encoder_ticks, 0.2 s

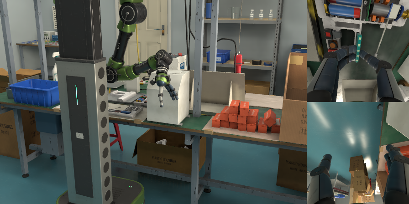R joints 92 -28 144 -42 -99 -91, -4 -462 939, -4 -30 -95, 99 -14 0, 126, tips 0 -75 146, 12 74 147, -12 74 147. L joints -50 21 72 -37 -69 -120, 496 -163 809, 6 2 -100, 100 6 6, 3, tips 0 10 145, 12 -10 146, -12 -10 146. Torso joints 644. Base. Camera -1633 -1087 1468, 88 38 -29, 40 -92 -1
3097,1728,3683,1571,918,1012,126,0,-75,146,12,74,147,-12,74,147,1480,2286,2864,1623,1268,680,3,0,10,145,12,-10,146,-12,-10,146,644,0,0,2048

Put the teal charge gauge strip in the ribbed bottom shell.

3096,1728,3684,1570,919,1013,126,0,-75,146,12,74,147,-12,74,147,1500,2311,2834,1681,1249,650,0,0,3,142,12,-2,142,-12,-2,142,644,0,0,2048
